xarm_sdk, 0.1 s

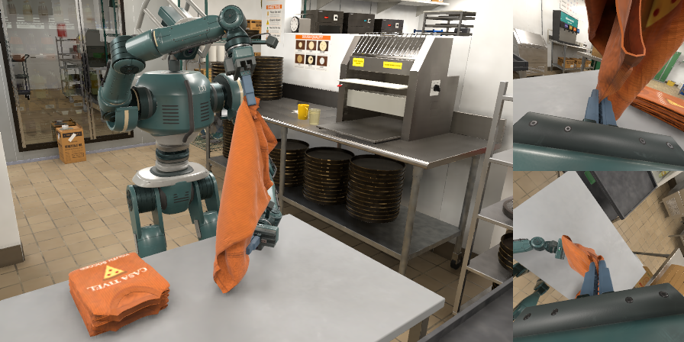R 587 -36 513, 43 0 -91, 83 -41 39, 4. L 598 -48 108, 59 -81 -1, -81 -59 1, 3. Base. Camera 1443 -591 675, -79 53 -32, 55 83 2
right.set_servo_cartesian([587.4, -35.7, 513.2, 156.7, -9.9, 67.9])
right.set_gripper_position(32)
left.set_servo_cartesian([597.6, -47.7, 107.9, 151.5, -89.3, -25.4])
left.set_gripper_position(20)
base.move(0.0, 0.0, 0.0)

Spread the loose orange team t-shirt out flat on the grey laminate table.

right.set_servo_cartesian([587.7, -35.7, 513.3, 156.7, -9.9, 67.8])
right.set_gripper_position(5)
left.set_servo_cartesian([597.7, -47.6, 108.1, 152.3, -89.3, -26.2])
left.set_gripper_position(0)
base.move(-0.1, -0.1, 0.0)
